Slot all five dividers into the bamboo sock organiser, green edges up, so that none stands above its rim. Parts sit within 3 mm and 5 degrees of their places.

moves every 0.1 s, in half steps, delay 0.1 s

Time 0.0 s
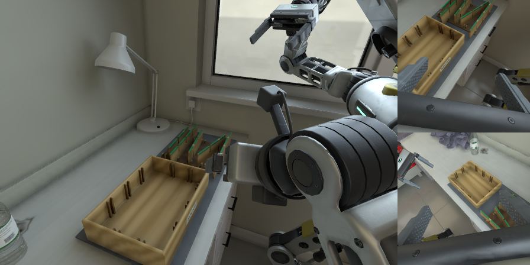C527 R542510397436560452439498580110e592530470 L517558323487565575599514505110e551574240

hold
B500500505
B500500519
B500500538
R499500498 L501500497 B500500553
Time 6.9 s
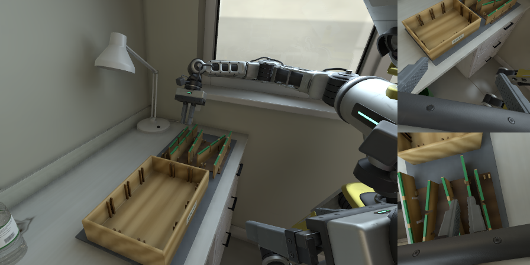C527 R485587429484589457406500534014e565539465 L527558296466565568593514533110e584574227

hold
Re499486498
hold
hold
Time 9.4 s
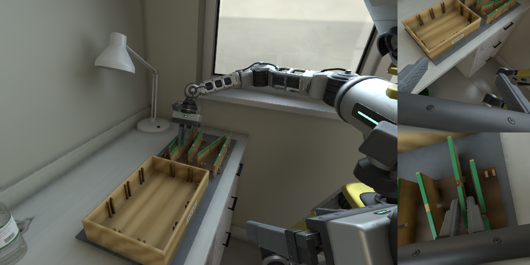C527 R482609427485589457406500533005e560543461 L527558296466565568593514533110e584574227

hold
R500496500
R500472500
R500440500
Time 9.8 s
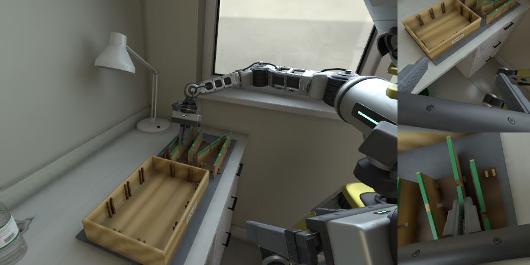C527 R482609427485589457406500533005e559543461 L527558296466565568593514533110e584574227

R500414500
R500406496e506462503
R497416472e498464496
R497436443e487470489
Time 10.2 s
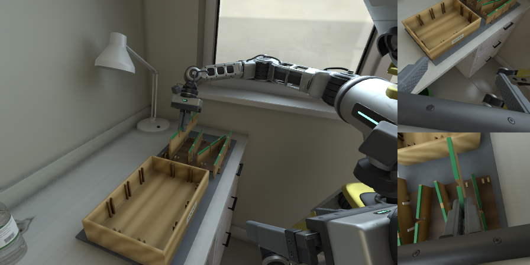C527 R482591426484589457406500533005e561537462 L527558296466565568593514533110e584574227

R495468412e478478480
R493492395502502499500e466488470
R492504387e464490465
R492504387e457488457
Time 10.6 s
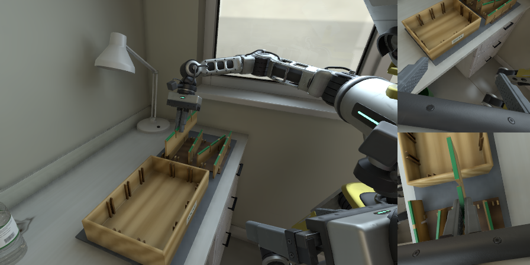C527 R480585407485590458406500534005e556532458 L527558296466565568593514533110e584574227

R493504388
R493504388502502499500
R493504388
R493502388
